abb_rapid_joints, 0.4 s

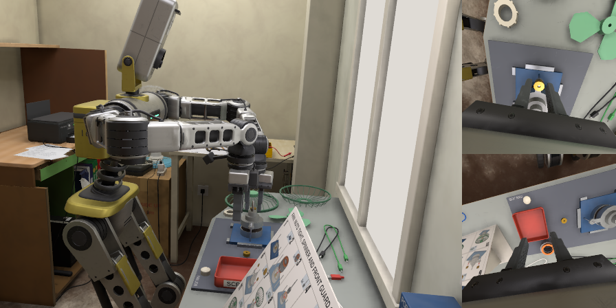R joints 103 58 -102 107 -84 87 -135, 427 -264 177, 0 0 -100, -5 100 0, 45. L joints 89 15 -102 88 -90 78 160, 443 14 86, 0 0 -100, 100 -6 0, 29. Torso joints 390. Base. Camera 544 -1234 579, -14 96 -25, 99 16 4
T_ROB_R: MoveAbsJ [102.9,58.1,-102.0,107.2,-84.0,87.1,-134.7], vmax, fine, tool0;
T_ROB_R: g_MoveTo 44.8;
T_ROB_L: MoveAbsJ [89.3,14.5,-102.1,87.6,-90.0,77.6,160.0], vmax, fine, tool0;
T_ROB_L: g_MoveTo 28.7;
Set_torso [390.4];
Set_base [0.0,0.0,0.0];

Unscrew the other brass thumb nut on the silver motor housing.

T_ROB_L: MoveAbsJ [89.9,14.3,-102.8,87.5,-89.3,77.2,108.9], vmax, fine, tool0;
